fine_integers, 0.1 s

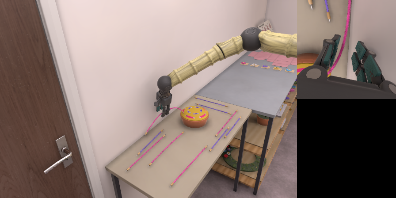R 978 -95 118, 28 -22 -94, 90 -28 33, 40. Base. Camera 282 865 847, 56 -68 -48, -79 -61 -8
97820,-9470,11782,22637,16394,1396,3954,0,0,0

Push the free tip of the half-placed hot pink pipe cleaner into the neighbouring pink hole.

97822,-9472,11785,22636,16393,1392,3957,1,0,-3
